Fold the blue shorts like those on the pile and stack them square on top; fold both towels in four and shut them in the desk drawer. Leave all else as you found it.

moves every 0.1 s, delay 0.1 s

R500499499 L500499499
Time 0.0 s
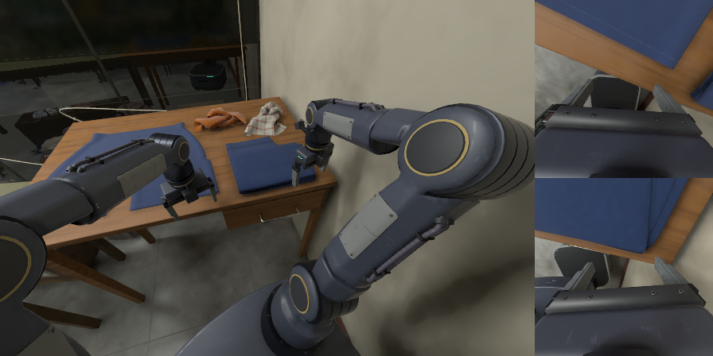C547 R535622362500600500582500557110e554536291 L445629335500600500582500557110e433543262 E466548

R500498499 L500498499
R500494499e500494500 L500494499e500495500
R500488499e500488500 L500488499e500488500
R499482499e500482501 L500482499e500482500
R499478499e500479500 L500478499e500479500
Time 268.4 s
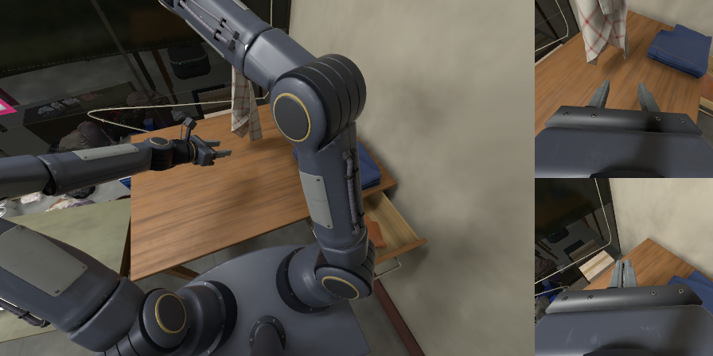C557 R480556407527553580595500468003e516539303 L463632367556557560573500432051e397554275 E483557

hold
hold
hold
hold
hold
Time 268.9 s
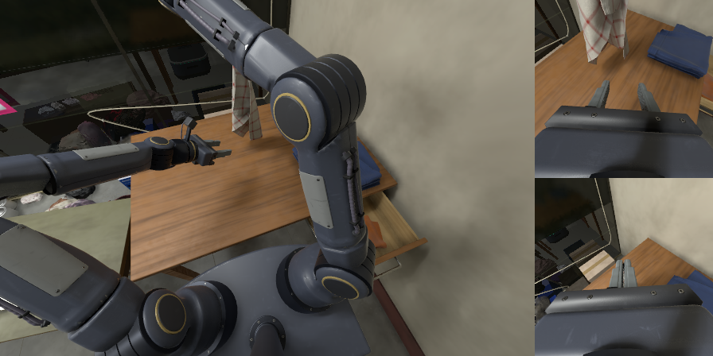C557 R480556407527553580595500468003e516539303 L462632367556557560573500432051e398554276 E483557

hold
hold
hold
hold
L502500501
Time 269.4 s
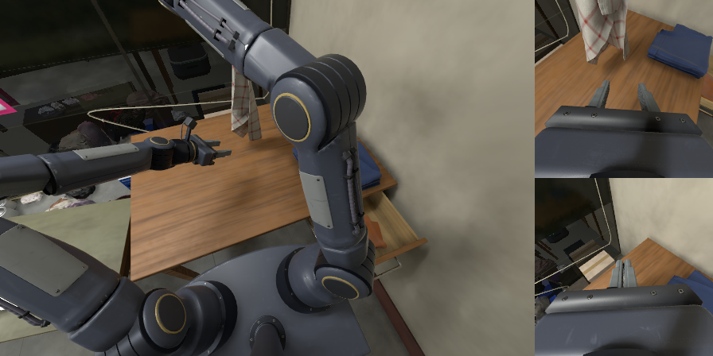C557 R480556407527553580595500468003e516539303 L462632367556557560573500432051e398554276 E483557

L504501504500502500500
L508502509500504500500
L510503513500505500500
L513504515500505500500
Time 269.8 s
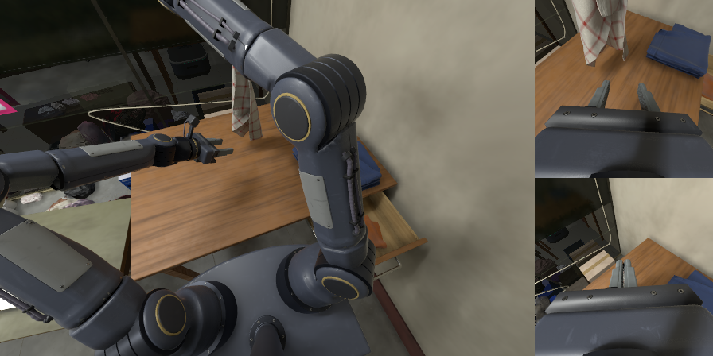C557 R480556407527553580595500468003e516539303 L465633370558557557570500429051e399555278 E483557

L514504516500506500500
L515505518500506500500
L516506518500505500500
L516506516500505500500
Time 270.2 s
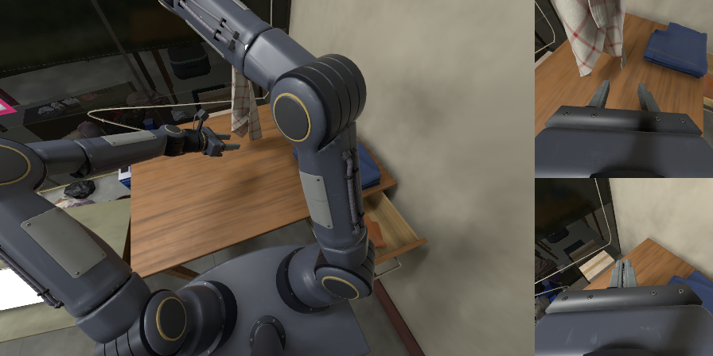C557 R480556407527553580595500468003e516539303 L470636377563558552564500423051e403559287 E483557

L516506514501504500497
R501499498 L516507513501502500500
L517509512500502500500
L518511512
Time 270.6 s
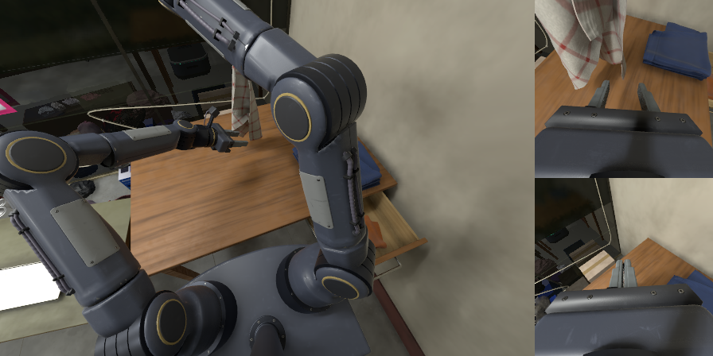C557 R480556407527553580595500468003e516539303 L477639384566557549560500420051e407563295 E483557

L518512512500501500500
L517511511
L515510509501501500500
L512508506
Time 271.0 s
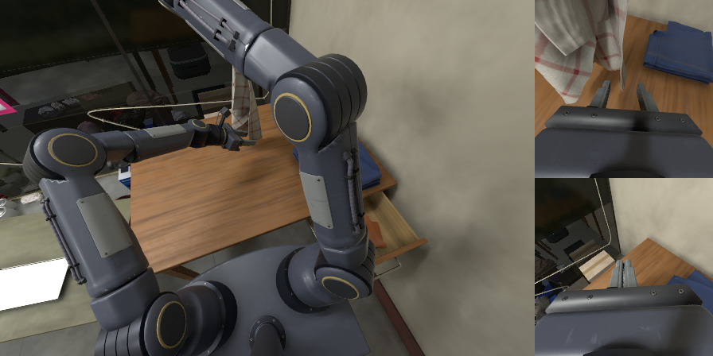C557 R480556407527553580595500468003e516539302 L485644389567557547558500419048e412569302 E483557

L508505504
L504501502500500500497
L502500500500500500497
hold
